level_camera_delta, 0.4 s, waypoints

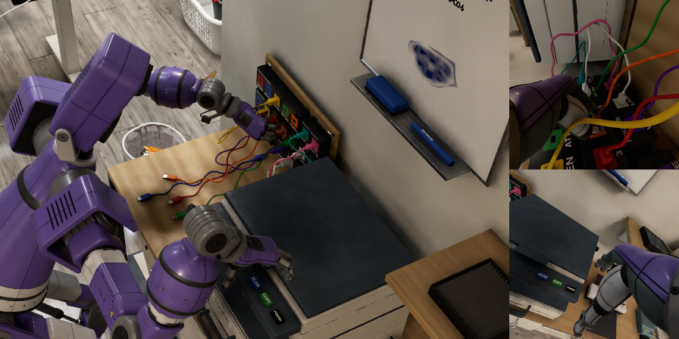R 53 1216 917, 0 100 0, 92 0 38, 96, tips 15 -12 123, 21 106 124, 4 106 125, -13 107 122. L 121 1511 1650, 72 58 38, -47 1 88, 2, tips 15 -34 124, 16 -59 126, 7 -45 63, -10 -44 55. Base. Camera 1675, 3 71 70, 100 -4 0

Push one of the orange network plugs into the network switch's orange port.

R500500500 L507500505500509500498t504469486i505531485m500500500r500500500 B500500500
